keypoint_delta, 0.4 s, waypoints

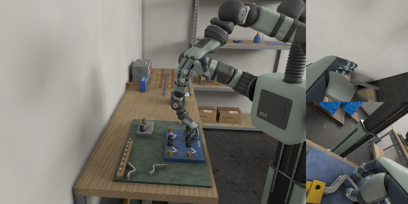R 231 705 1233, 1 100 0, 84 0 -54, 18, tips 13 25 105, 20 55 105, 6 55 105, -8 35 50. L 115 198 658, 0 100 0, 90 0 43, 81, tips 13 10 103, 18 -89 104, 3 -89 105, -11 -90 102. Base. Camera 1613, 1 38 93, 100 -2 0

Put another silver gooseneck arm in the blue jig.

R500487502496500503504500498t500498500i500501500m500500500r500499505 L500500500500500500500500500 B500500500
